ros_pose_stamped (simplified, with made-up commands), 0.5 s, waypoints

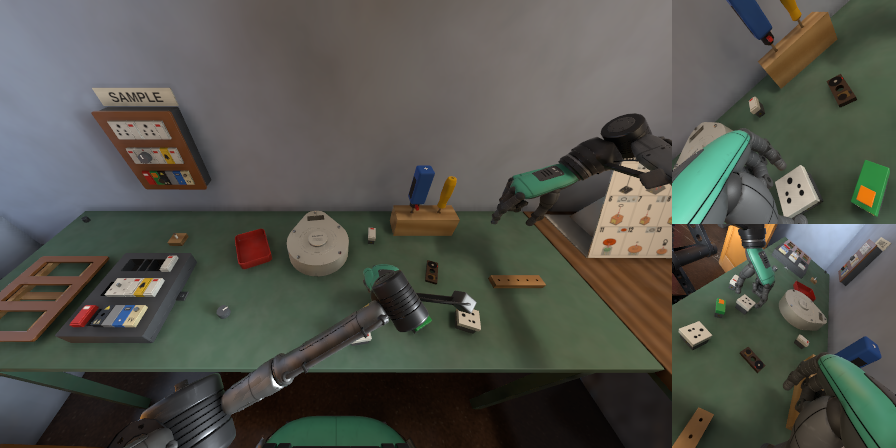R 522 -421 171, -2 -2 -100, 9 100 -2, 43, tips 15 7 125, 15 87 125, 7 44 74, -10 40 66, -22 39 59. L 385 -115 49, -1 -2 -100, -100 9 0, 36, tips 15 -11 124, 15 -80 125, 6 -43 74, -10 -40 66, -21 -39 60. Base. Head 0 38. Camera 133 0 536, 72 0 -70, 0 -100 0
right_pose: {position: {x: 0.5219, y: -0.4208, z: 0.1713}, orientation: {x: -0.043, y: -0.999, z: 0.009, w: 0.009}}
right_gripper: {position: 0.0434}
right_thumb: {thumb_x: 0.0148, thumb_y: 0.0068, thumb_z: 0.1247}
right_index: {index_x: 0.0152, index_y: 0.0865, index_z: 0.1254}
right_middle: {middle_x: 0.0066, middle_y: 0.0439, middle_z: 0.0739}
right_ring: {ring_x: -0.0098, ring_y: 0.0399, ring_z: 0.0659}
right_little: {little_x: -0.0215, little_y: 0.0393, little_z: 0.0594}
left_pose: {position: {x: 0.3846, y: -0.1150, z: 0.0490}, orientation: {x: 0.674, y: -0.738, z: 0.004, w: 0.007}}
left_gripper: {position: 0.0355}
left_thumb: {thumb_x: 0.0150, thumb_y: -0.0111, thumb_z: 0.1244}
left_index: {index_x: 0.0150, index_y: -0.0801, index_z: 0.1253}
left_middle: {middle_x: 0.0064, middle_y: -0.0433, middle_z: 0.0743}
left_ring: {ring_x: -0.0097, ring_y: -0.0401, ring_z: 0.0664}
left_little: {little_x: -0.0207, little_y: -0.0391, little_z: 0.0598}
base: {forward: 0.0000, left: 0.0000, turn_left: 0.000}
head: {pan: 0.001, tilt: 0.662}

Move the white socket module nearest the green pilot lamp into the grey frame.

right_pose: {position: {x: 0.5221, y: -0.4207, z: 0.1712}, orientation: {x: -0.043, y: -0.999, z: 0.009, w: 0.009}}
right_gripper: {position: 0.0433}
right_thumb: {thumb_x: 0.0152, thumb_y: 0.0067, thumb_z: 0.1247}
right_index: {index_x: 0.0153, index_y: 0.0866, index_z: 0.1255}
right_middle: {middle_x: 0.0066, middle_y: 0.0437, middle_z: 0.0734}
right_ring: {ring_x: -0.0099, ring_y: 0.0408, ring_z: 0.0653}
right_little: {little_x: -0.0213, little_y: 0.0393, little_z: 0.0594}
left_pose: {position: {x: 0.3838, y: -0.1154, z: 0.0354}, orientation: {x: 0.674, y: -0.739, z: 0.004, w: 0.008}}
left_gripper: {position: 0.0123}
left_thumb: {thumb_x: 0.0149, thumb_y: -0.0189, thumb_z: 0.1244}
left_index: {index_x: 0.0150, index_y: -0.0703, index_z: 0.1253}
left_middle: {middle_x: 0.0063, middle_y: -0.0441, middle_z: 0.0738}
left_ring: {ring_x: -0.0098, ring_y: -0.0402, ring_z: 0.0668}
left_little: {little_x: -0.0208, little_y: -0.0392, little_z: 0.0592}
base: {forward: 0.0000, left: -0.0001, turn_left: 0.000}
